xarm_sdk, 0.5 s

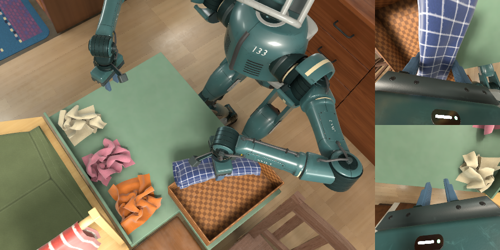R 508 -217 121, 0 0 -100, 94 33 0, 31. L 408 233 135, -1 -1 -100, -47 -88 1, 71. Base. Camera 734 437 1212, -28 -31 -91, -79 61 4
right.set_servo_cartesian([508.0, -217.0, 120.8, 180.0, 0.1, 109.5])
right.set_gripper_position(241)
left.set_servo_cartesian([408.2, 233.0, 134.8, 179.5, 0.1, -27.8])
left.set_gripper_position(547)
base.move(0.0, 0.0, 0.0)

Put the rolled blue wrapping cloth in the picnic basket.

right.set_servo_cartesian([507.9, -217.0, 120.8, 180.0, 0.1, 109.5])
left.set_servo_cartesian([406.1, 275.0, 131.9, 179.9, 0.2, -12.7])
left.set_gripper_position(505)
